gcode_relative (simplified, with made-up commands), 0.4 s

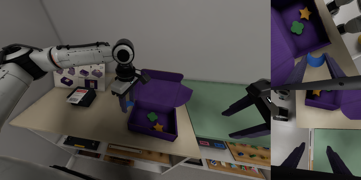R 395 -270 1022, 17 0 -98, 98 0 17, 70. L 414 128 975, 0 0 -100, -97 26 0, 57. Base. Head 15 42. Camera 151 22 1330, 72 19 -67, 26 -97 0

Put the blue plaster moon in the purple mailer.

T2 G91 G1 X-0.2 Y-63.5 Z-1.4 A0.0 B0.0 C0.0 S53.9
